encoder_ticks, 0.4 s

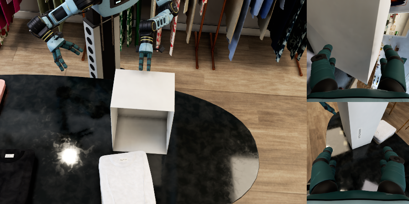R joints -41 23 85 133 101 -90 50, 274 -466 1124, 77 25 -59, 35 -93 6, 112, tips 19 -66 131, 19 66 131, -19 66 131, -19 -66 131. L joints 57 -11 -59 79 -159 59 27, 550 -238 1114, 61 -62 -50, 35 -36 87, 112, tips 19 66 131, 19 -66 131, -19 -66 131, -19 66 131. Torso joints 762. Camera 1410 -1075 2424, -42 45 -79, 68 73 6
1586,2311,3018,3559,3202,1029,2617,112,19,-66,131,19,66,131,-19,66,131,-19,-66,131,2694,1928,1380,2950,240,2722,2351,112,19,66,131,19,-66,131,-19,-66,131,-19,66,131,762

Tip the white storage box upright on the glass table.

1586,2311,3019,3559,3203,1028,2618,112,19,-66,131,19,66,131,-19,66,131,-19,-66,131,2713,1915,1381,2894,277,2685,2327,112,19,66,131,19,-66,131,-19,-66,131,-19,66,131,762
